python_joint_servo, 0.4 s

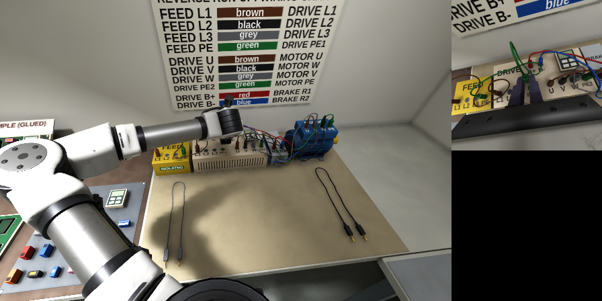R joints -53 102 93 121 126 68 99, 811 -52 161, 71 0 -70, 2 -100 2, 11. Torso joints 663. Base. Head -6 43. Camera 252 -8 607, 72 -7 -69, -10 -100 0
arm.servo_j([-0.929, 1.787, 1.620, 2.111, 2.198, 1.180, 1.725])
arm.gripper.move(0.011)
torso.move(0.663)
base.move(0.000, 0.000, 0.000)
head.move(-0.099, 0.758)

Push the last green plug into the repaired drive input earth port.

arm.servo_j([-0.920, 1.747, 1.678, 2.121, 2.272, 1.172, 1.690])
arm.gripper.move(0.000)
